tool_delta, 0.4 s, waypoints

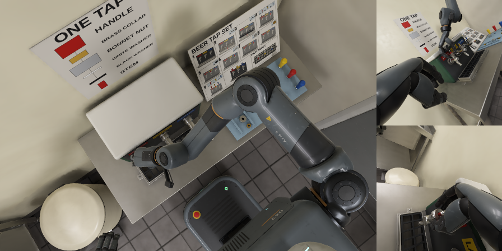R -153 1122 80, 0 100 1, -100 0 9, 33, tips 17 22 124, 26 71 125, 6 71 125, -13 40 65. L -259 1131 -201, 6 84 53, -6 54 -84, 22, tips 17 -27 123, 25 -66 124, 6 -66 125, -14 -66 121. Base. Camera 2107, 0 98 19, 100 0 0

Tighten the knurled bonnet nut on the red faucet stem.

R499499500500501403493t500501500i500494500m500493500r500500501 L500500500500500500501t500501500i500500500m500500500r500500500 B500500500
